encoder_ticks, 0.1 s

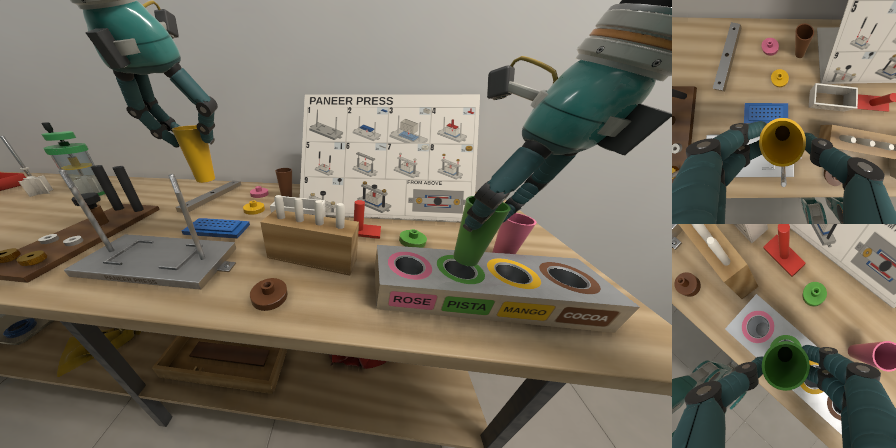R joints 57 54 -40 117 70 -90 112, 451 -150 143, 23 22 -95, 67 -74 0, 33, tips 0 -25 145, 12 26 147, -12 25 146. L joints 59 54 -25 101 -121 100 -53, 550 265 212, 39 -3 -92, -8 -100 -1, 34, tips 0 25 144, 12 -26 146, -12 -25 146. Torso joints 484. Base. Head 5 30. Camera 198 8 265, 86 8 -50, 9 -100 0
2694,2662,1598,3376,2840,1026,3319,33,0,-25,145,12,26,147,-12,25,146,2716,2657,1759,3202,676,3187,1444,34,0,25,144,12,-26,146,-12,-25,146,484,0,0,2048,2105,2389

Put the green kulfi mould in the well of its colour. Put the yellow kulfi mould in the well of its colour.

2694,2663,1598,3376,2839,1026,3317,18,0,-10,140,12,12,143,-12,13,143,2744,2671,1717,3282,737,3186,1468,19,0,9,139,12,-12,142,-12,-12,142,484,0,0,2048,2105,2389
